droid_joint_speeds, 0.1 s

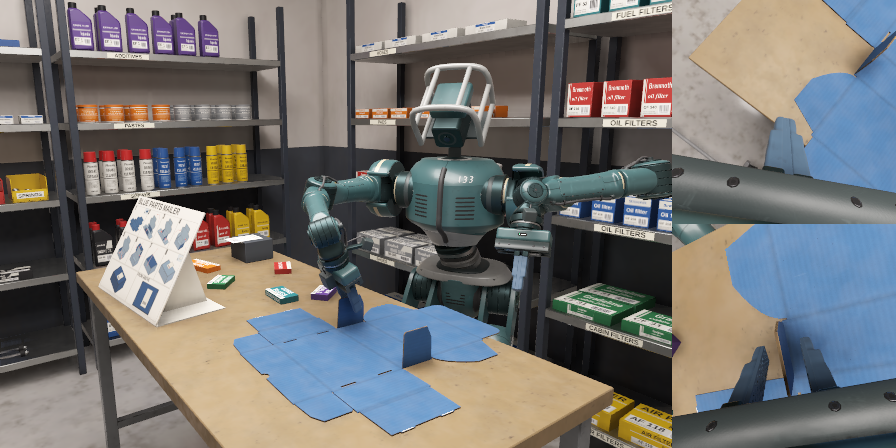R joints 94 12 -106 50 -58 98 -113, 520 -91 862, -42 9 -90, 47 87 -13, 36. L joints 127 67 -122 128 -104 70 62, 450 275 940, 50 2 -87, 0 -100 -2, 0. Torso joints 297. Base. Camera 1593 477 1303, -85 -48 -20, -49 87 -1

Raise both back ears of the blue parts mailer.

[-0.04, 0.07, -0.01, 0.16, -0.02, -0.10, 0.06, 0.67, 0.00, 0.00, 0.00, 0.00, 0.00, 0.00, 0.00, 1.00, 0.000, 0.000, 0.000, 0.00]
